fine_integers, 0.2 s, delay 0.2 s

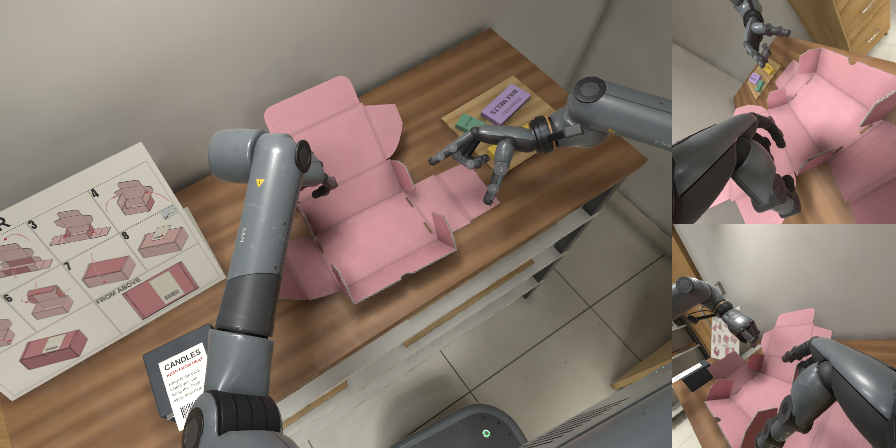R 521 -158 124, -27 81 -53, 92 37 10, 70, tips 18 -13 122, 29 104 124, 6 44 75, -13 40 66. L 622 115 119, 19 18 -97, -9 98 16, 25, tips 17 -18 107, 27 -75 109, 6 -44 75, -13 -40 67. Base. Camera 158 201 858, 46 -15 -88, -43 -90 -7
52092,-15793,12382,-11991,-18863,-7881,7033,1754,-1297,12175,2885,10395,12420,560,4377,7532,-1313,4046,6642,62171,11463,11913,-1141,29273,2537,2462,1748,-1822,10732,2653,-7467,10858,560,-4402,7480,-1311,-4041,6706,0,0,0

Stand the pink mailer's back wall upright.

52210,-14561,12318,-11056,-20429,-7345,7001,1737,-1297,12235,2934,10582,12400,560,4375,7520,-1289,4049,6632,62174,11464,11906,-1141,29273,2537,2458,1752,-1798,10739,2647,-7510,10859,560,-4403,7490,-1315,-4042,6653,1,0,-1
